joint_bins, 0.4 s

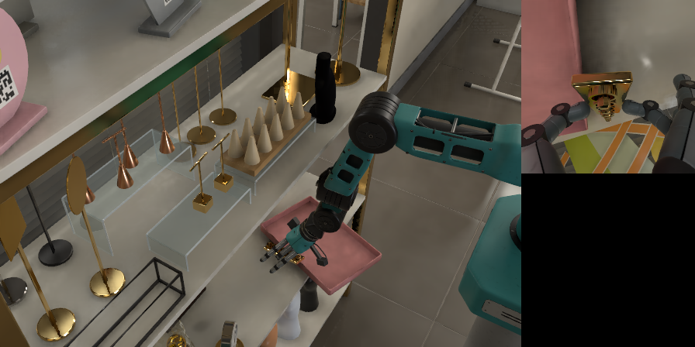R joints -9 83 90 -2 -22 -69, 586 100 43, 48 11 -87, 16 97 21, 30, tips 0 -25 108, 19 69 120, 0 20 110, -19 75 117. Camera 121 938 1196, 40 -62 -67, -84 -54 0

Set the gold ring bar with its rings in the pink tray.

160 131 119 113 129 126 35 128 130 127 128 129 128 128 125 126 128 126 129
